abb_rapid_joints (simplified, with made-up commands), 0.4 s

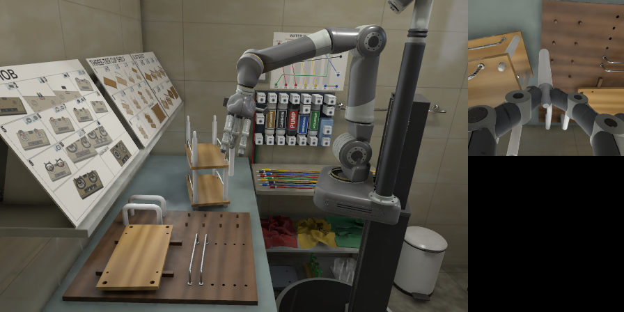R joints -19 -4 6 112 -18 70 -106, 468 201 311, 18 10 -98, -37 93 2, 5, tips 0 -16 175, 30 96 176, 0 13 178, -30 98 175. Torso joints 694. Camera 68 1226 647, 34 -88 -33, -93 -37 3
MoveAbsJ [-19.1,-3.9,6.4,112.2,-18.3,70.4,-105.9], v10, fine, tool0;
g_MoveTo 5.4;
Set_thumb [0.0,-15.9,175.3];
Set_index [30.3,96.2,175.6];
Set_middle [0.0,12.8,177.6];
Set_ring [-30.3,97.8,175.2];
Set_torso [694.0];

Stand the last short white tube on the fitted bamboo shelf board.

MoveAbsJ [-15.0,-2.4,1.5,102.3,-19.9,81.7,-119.3], v300, fine, tool0;
g_MoveTo 0.0;
Set_thumb [0.0,-8.2,172.1];
Set_index [30.3,94.5,176.1];
Set_middle [0.0,-0.5,172.3];
Set_ring [-30.3,94.9,176.2];
